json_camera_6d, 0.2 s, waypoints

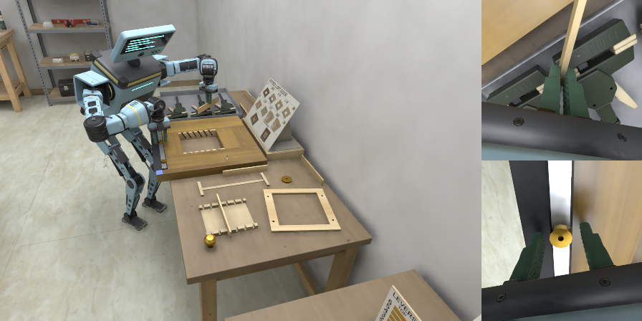R -435 -109 1686, -3 84 55, 88 -24 42, 44. L -206 -379 2005, -4 84 54, -88 -29 38, 6. Base. Camera 1712, 4 -84 -54
{"right": {"position": [-0.435, -0.109, 1.686], "rotation": [-0.478, -0.493, 0.727, 0.878, -0.237, 0.416], "gripper": 0.044}, "left": {"position": [-0.206, -0.379, 2.005], "rotation": [-0.476, 0.459, -0.750, -0.879, -0.285, 0.383], "gripper": 0.006}, "base": [0.000, 0.000, 0.000]}

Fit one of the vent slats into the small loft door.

{"right": {"position": [-0.435, -0.109, 1.686], "rotation": [-0.834, -0.320, 0.449, 0.551, -0.443, 0.707], "gripper": 0.044}, "left": {"position": [-0.206, -0.379, 2.005], "rotation": [-0.476, 0.459, -0.750, -0.879, -0.285, 0.383], "gripper": 0.000}, "base": [0.000, 0.000, 0.000]}
